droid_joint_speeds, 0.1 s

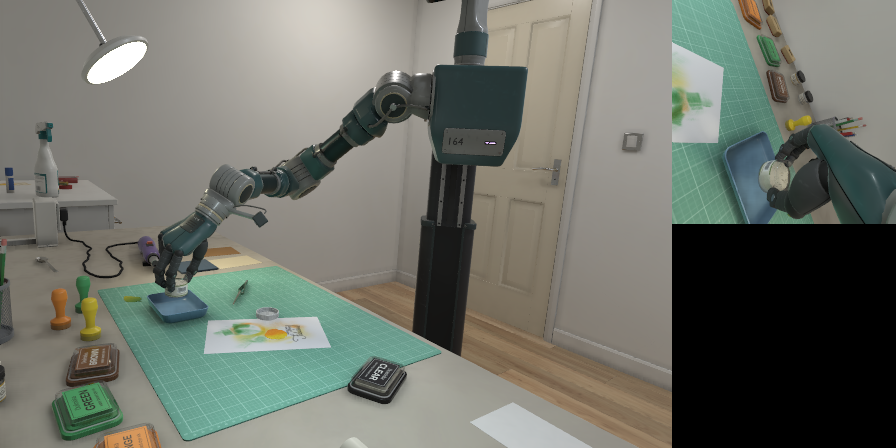R joints -27 46 28 103 26 -59 8, 370 -564 68, -10 -32 -94, 95 -30 0, 34, tips 15 19 124, 24 68 126, 7 69 126, -10 42 56, -22 42 51. Torso joints 729. Camera 1180 -130 361, -97 -14 -18, -16 99 5

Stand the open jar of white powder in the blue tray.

[0.06, -0.08, -0.13, -0.13, -0.11, 0.14, 0.00, 0.79, 0.000, 0.000, 0.000, 0.000, 0.000, 0.000, 0.000, 0.000, 0.000, 0.000, 0.000, 0.000, 0.000, 0.000, 0.000, 0.000]
